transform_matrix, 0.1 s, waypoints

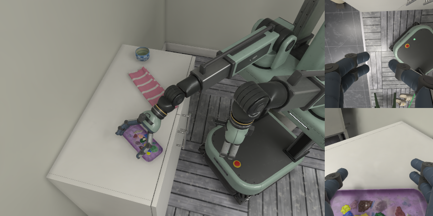R 796 -94 57, 85 10 -52, 18 -98 11, 102, tips 0 -60 146, 12 59 146, -12 59 147. L 549 138 170, 0 0 -100, -77 -64 0, 30, tips 0 24 146, 12 -23 147, -12 -23 146. Camera 900 336 835, -30 -52 -80, -86 51 -1
right matrix: 0.498 0.180 0.848 0.796 0.184 -0.978 0.100 -0.094 0.848 0.106 -0.520 0.057; gripper: 0.102; thumb: 0.000 -0.060 0.146; index: 0.012 0.059 0.146; middle: -0.012 0.059 0.147
left matrix: 0.639 -0.770 -0.001 0.549 -0.769 -0.639 -0.004 0.138 0.003 0.003 -1.000 0.170; gripper: 0.030; thumb: 0.000 0.024 0.146; index: 0.012 -0.023 0.147; middle: -0.012 -0.023 0.146

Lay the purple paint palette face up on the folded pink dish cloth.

right matrix: 0.555 0.310 0.771 0.780 0.385 -0.918 0.092 -0.097 0.737 0.246 -0.630 0.066; gripper: 0.103; thumb: 0.000 -0.061 0.145
left matrix: 0.639 -0.770 -0.001 0.550 -0.770 -0.639 -0.004 0.138 0.003 0.003 -1.000 0.170; thumb: 0.000 0.025 0.145; index: 0.012 -0.023 0.146
